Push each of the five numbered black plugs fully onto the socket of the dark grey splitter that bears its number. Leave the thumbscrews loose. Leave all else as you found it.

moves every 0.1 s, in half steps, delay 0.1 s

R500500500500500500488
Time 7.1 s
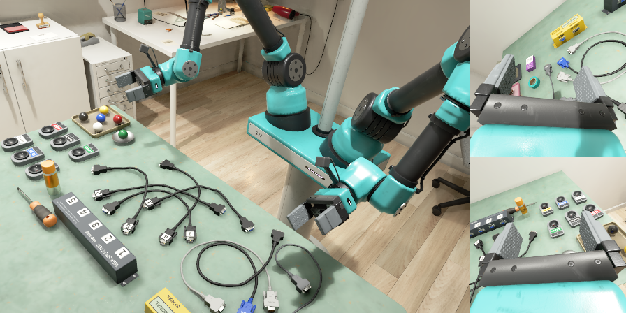C536 R422641518416520449448500585094 L551648394425521437463565567094

R502504490502498499500
R506510475505496497476
R514520452508490492500
R522528427513486489464
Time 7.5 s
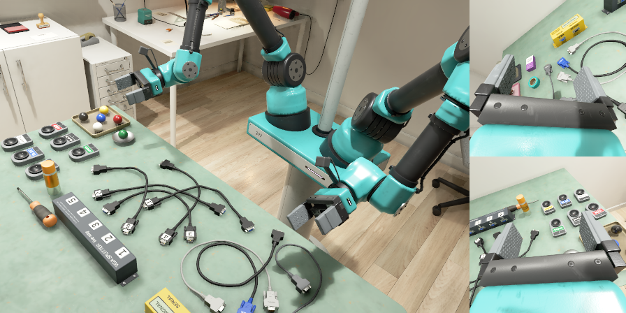C536 R424643513419524446445499583086 L551648394425521437463565567094

R525534412518482486500
R527538404518480484470
R528540402518480484500
R527538404518480484500
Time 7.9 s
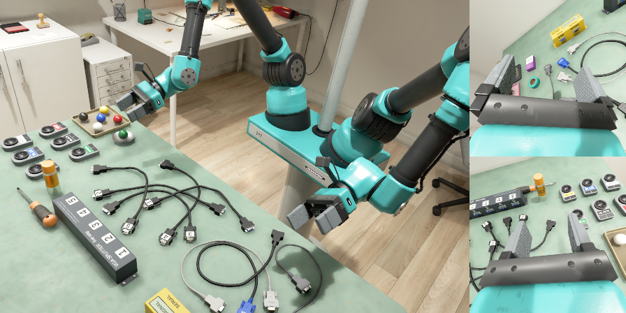C536 R430651493430540440433495574050 L551648394425521437463565567094

R529538406518480484500
R529538404518480484500
R529538406518482486500
R527538406520482484500
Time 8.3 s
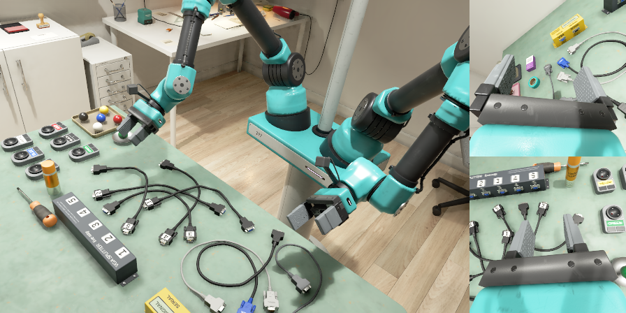C536 R436660472444555438423493563047 L551648394425521437463565567094

R524532419516482485500
R518520445511488490500
R511516462508492494500
R510514465508492494500
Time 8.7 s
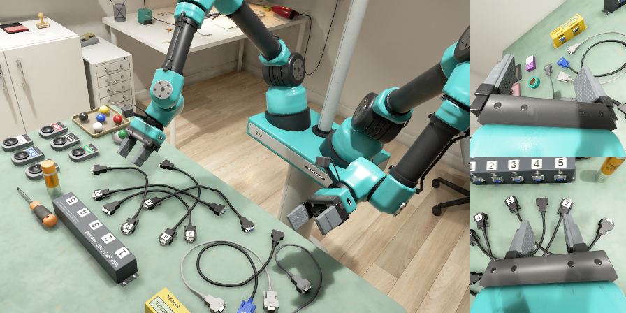C536 R440665458455565439417494555047 L551648394425521437463565567094

R510516467508492494500
R510514467506492493500
R510516467506492493500
R508514467506492493500
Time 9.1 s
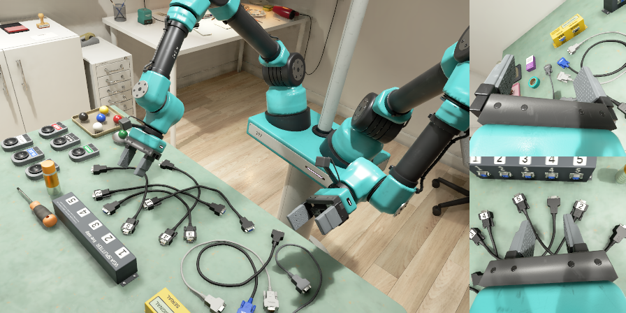C536 R443668450461570440413495550047 L551648394425521437463565567094

R508514467508492494500
R509514469508492494500
R509514469506492493500
R511518462508492494500
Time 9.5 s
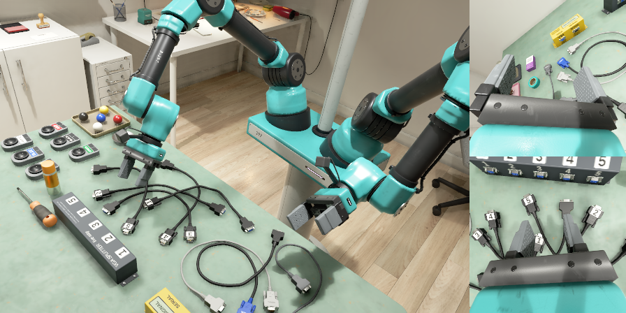C536 R445671442468575442411496545047 L551648394425521437463565567094

R515522454510490492500
R519524449511488490500
R514520458508490492500
R512514468506492493500
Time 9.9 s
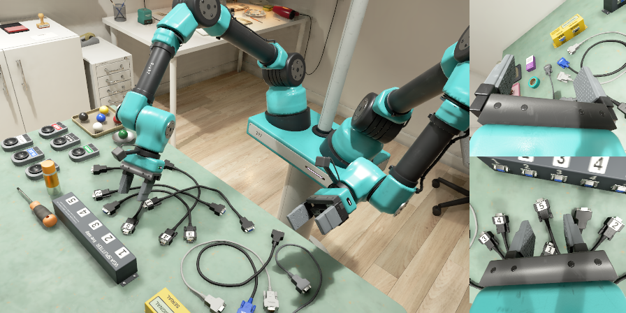C536 R448675432477581446407499538047 L551648394425521437463565567094

R506508483
hold
R500500500
R500500500
R500502500
R496514493
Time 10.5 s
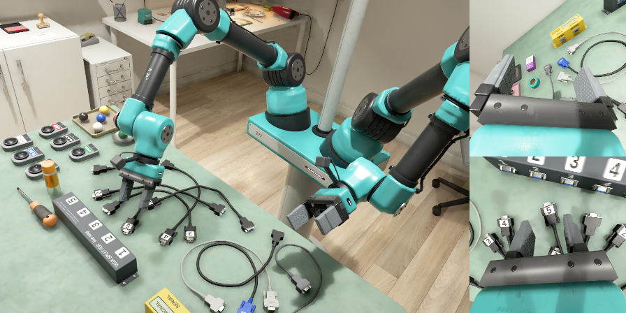C536 R449676430479582446407500536047 L551648394425521437463565567094

R491532486
R489548477
R488556474498500501500
R491552477
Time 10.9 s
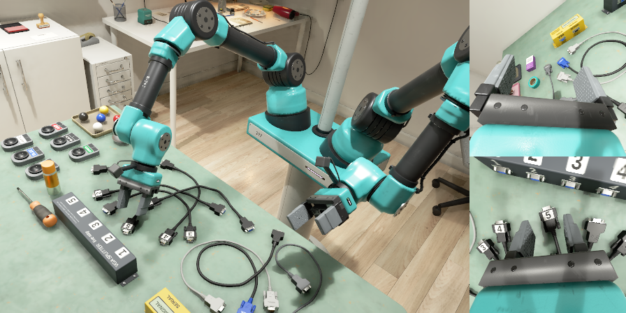C536 R447684426479582446407500536047 L551648394425521437463565567094

R494536484
R498520491
hold
hold
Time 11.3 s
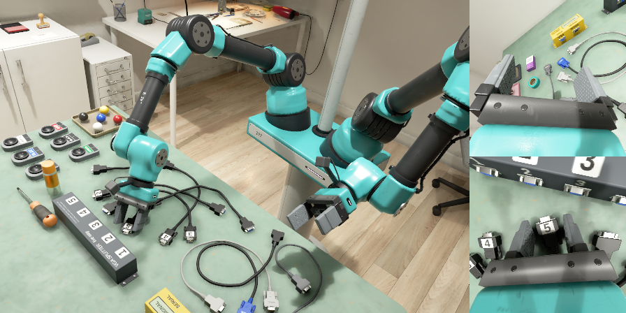C536 R446691423479581446407500536047 L551648394425521437463565567094

R500500500500500500460
R500500500500500500460
R500500500500500500460
R500500500500500500462
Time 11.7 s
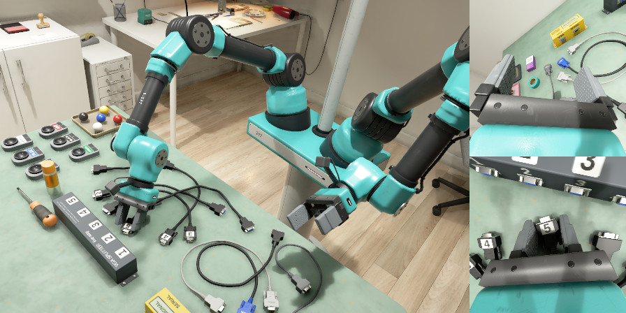C536 R446691423478581446407500536034 L551648394425521437463565567094

hold
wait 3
R500494500500506500500
R500488500500512500500
R500480502500520500500
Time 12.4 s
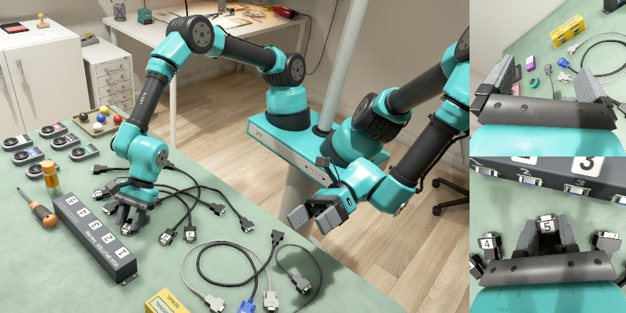C536 R446690423477581446408500539033 L551648394425521437463565567094

R500476502500526502500
R500470502500530502500
R498468501500532502500 L498500501500500500488
R495470505500530502500 L490502506506502501500
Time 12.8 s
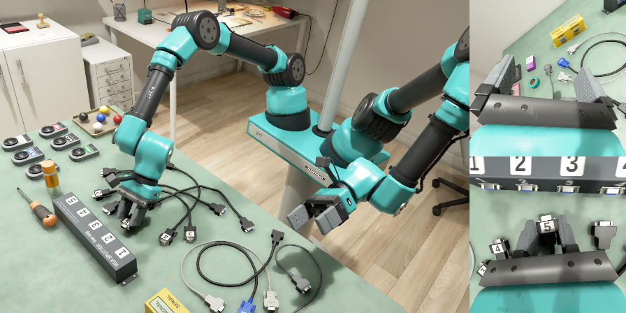C536 R446685423467580451417500556033 L551648394425521437463565567093

R494474507500530502500 L483506512512506503481
R488480514500534502500 L471510520518510502500
R483486521500536500500 L458514527524512502485
R475492529500536500500 L449516533528512503500
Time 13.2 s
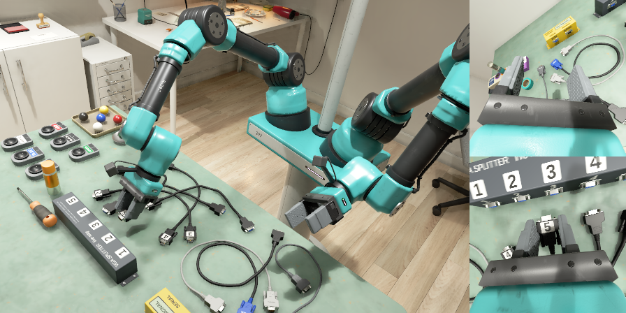C536 R444680426455579459433500574033 L546650398421526444465556575066

R471496534500536500500 L444516536531512501486
R469498534502536500500 L441518539531514499500
R469498534502536500500 L441520541532514495500
R471498534500536500500 L438520543534512494500
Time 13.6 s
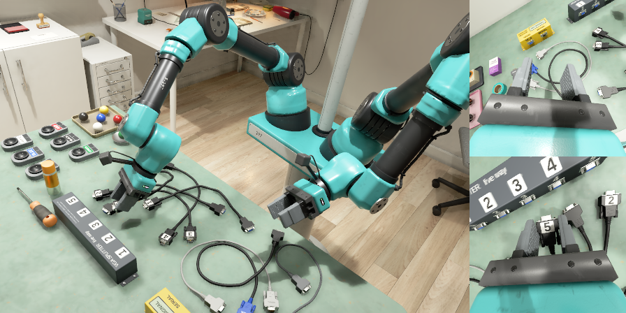C536 R438679433446580473455500589033 L533654406417537459473537589047

R471496534500534500500 L436518542533510491500
R471498536500534500500 L434522544531508489500
R468500540500536500500 L429524547532506487500
R453500548500534500500 L424524552530502485500
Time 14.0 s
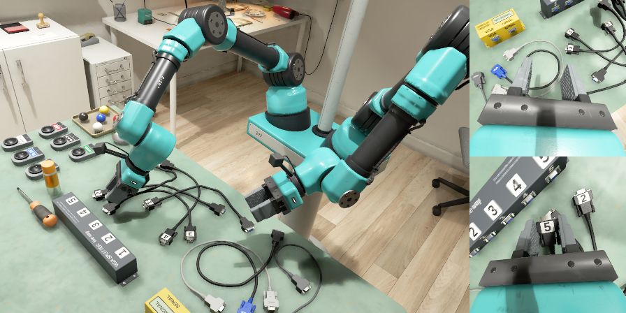C536 R431679441441580487480500598033 L519658415417551476481516597047

R438500559500530500500 L421526553527500480500
R428500567500520500500 L421526553526498479500
R427500565 L422524549522494478500
R437502555500504500500 L434520542515492481500
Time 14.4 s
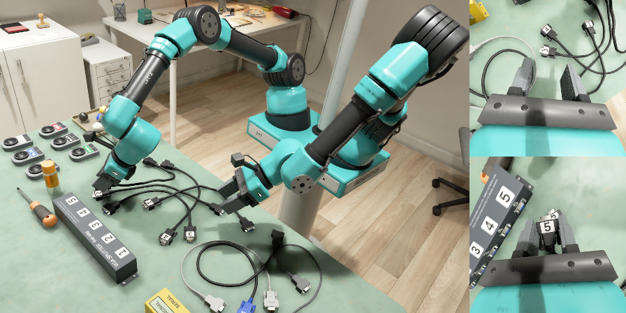C536 R418679454439580499499500600033 L502664426426566487481498598047

R453502542 L451516531510494486500
R461500532 L461512526507494489500
R459502533 L458512527507494489500
R463506532500498500500 L459512525504490491500
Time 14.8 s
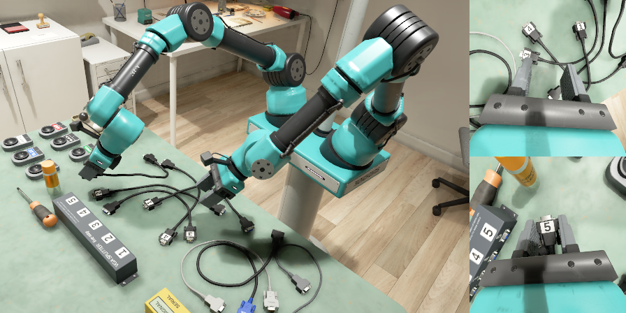C536 R408679462440580500500500600033 L492667433433573489477493597047

R463508532 L457514525502488490500
R463508532 L455512524500486490500
R464516530 L452514528500486490500
R472534524 L438518536498480489500
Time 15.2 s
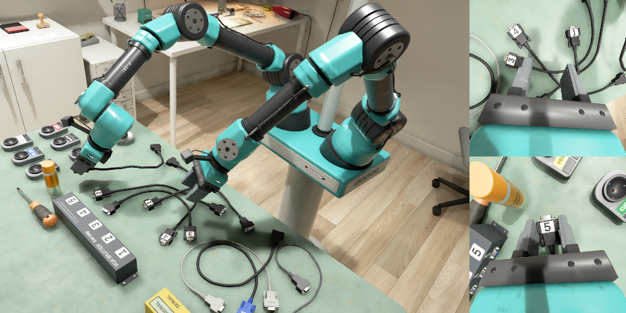C536 R400680469440580499499500600033 L482670438440578486468492594047

R477548519500498500500 L424520543497474489500
R487544511 L426520542494472490500
R495532505500498500500 L438518536493474494500
R500516502 L455512526494482499500
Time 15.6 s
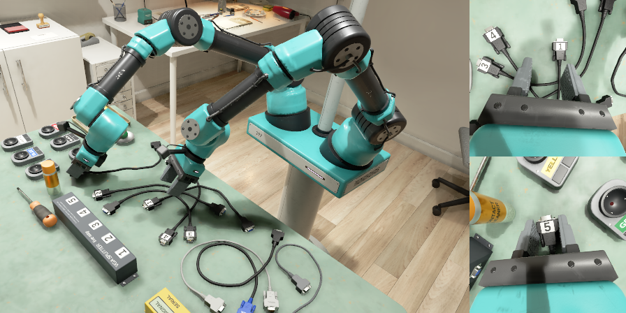C536 R395689473440580499498500600033 L468674446449583475452497588047

L472506516496488501500
L488502505
hold
hold
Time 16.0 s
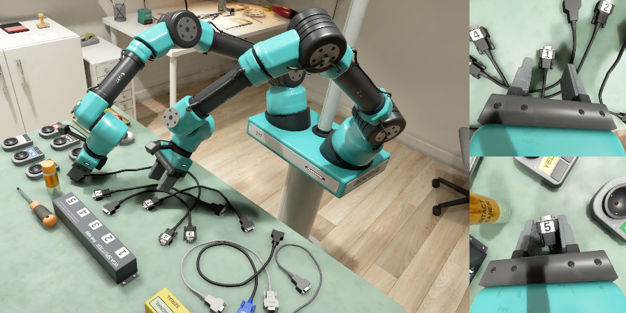C536 R394691473440580498497500600033 L461676450453582468443500582047

L497510497500498498500
L491522496500496498500
L485538492502494499500
L484548490503494497500
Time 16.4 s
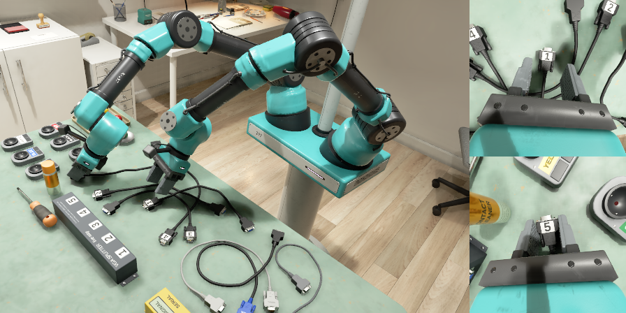C536 R395691473440580498498500600033 L459681449454583467441500581047

R498500500 L484550490
L486542490500498500500
R500500500 L489530493
L493522496
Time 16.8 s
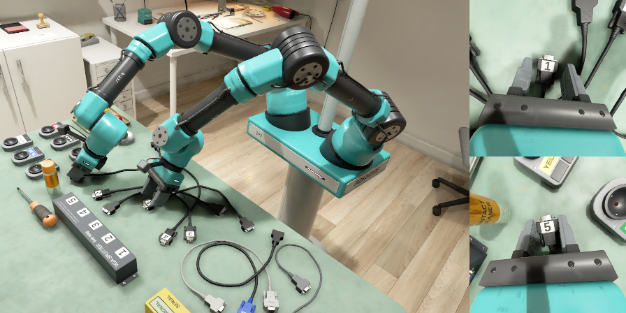C536 R394691473440580498498500600033 L456690447456584467439500580047

L495512497500500500500
hold
hold
L500500500500500500460
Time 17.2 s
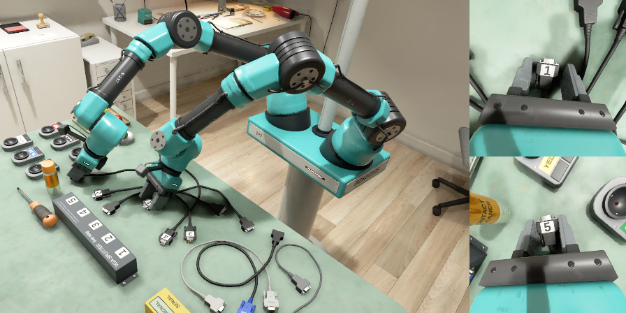C536 R394691473440580498498500600033 L455692447456584467439500580047

L500500500500500500460
L500500500500500500460
L502500500500500500466
hold
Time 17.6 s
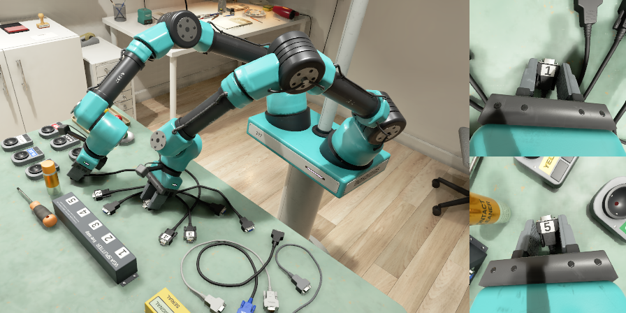C536 R394691473440580498498500600033 L455692447456584467439500579033

L500500500
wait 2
R500500500500500500514 L503482497
L503462495
L506436491
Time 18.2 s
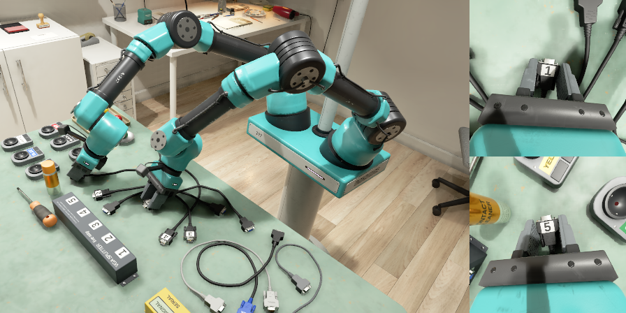C536 R394691473440580498498500600037 L455690447456584467439500579033

L507416489
L509402488
R500498500 L510400486
R506484499 L510396484
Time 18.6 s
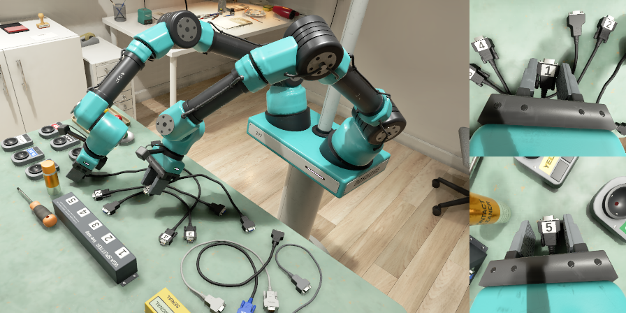C536 R394691473440580498498500600047 L457673445456583467439500579033

R513466499 L510400484
R523444497500498500500 L515398479500498500500
R534436494500494500500 L520404470500494500500
R555448478500484500500 L530414454500490500500
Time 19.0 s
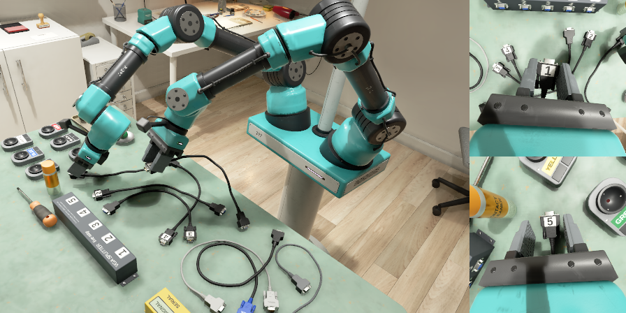C536 R398682473440580498496500600047 L460648440456583466438500579033

R572474458500474500500 L539426440500488500500
R581492446502468499500 L546444427500484500500
R582500444502464499500 L552462420500480500500
R582506444500464500500 L556480415498476500500
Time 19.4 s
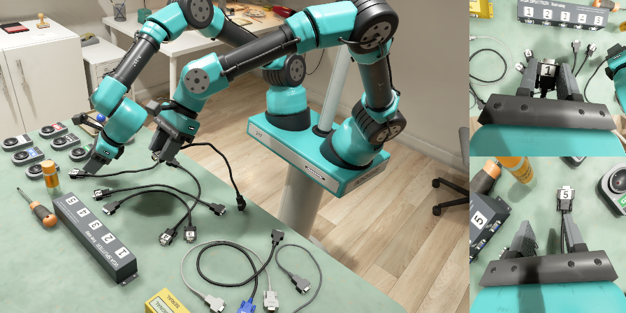C536 R414677463441580486476499597047 L469634426460583462430499572033

R582506444500464500500 L558488413498476500500
R584504442500464498500 L559494409500476500500
R584504442500464498500 L559492409498476500500
R583506444500464500500 L558494411498476500500
